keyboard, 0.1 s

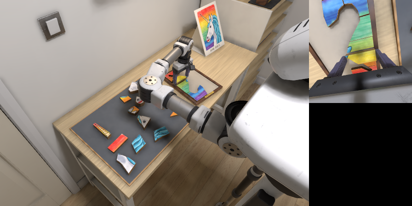R 153 798 911, 0 100 0, -78 0 -63, 86. Base. Camera 842, 0 74 67, 100 0 0

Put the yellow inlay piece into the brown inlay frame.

> f2 x10
